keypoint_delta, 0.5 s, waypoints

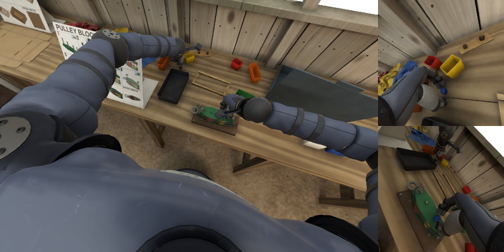R 160 541 303, 0 100 0, -18 0 98, 18, tips 15 31 124, 24 63 126, 7 63 126, -10 40 66, -22 39 59. L -54 616 672, 0 100 0, 18 0 -98, 28, tips 15 -25 124, 24 -68 125, 6 -68 125, -10 -40 66, -21 -39 60. Base. Head 20 66. Camera 1483, 0 91 41, 100 0 0

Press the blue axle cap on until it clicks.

R500496500498500510502500491t500504501i500493500m500494500r500500500l500500501 L500500500500500500500500500t500500500r500500500l500500500 B500500500
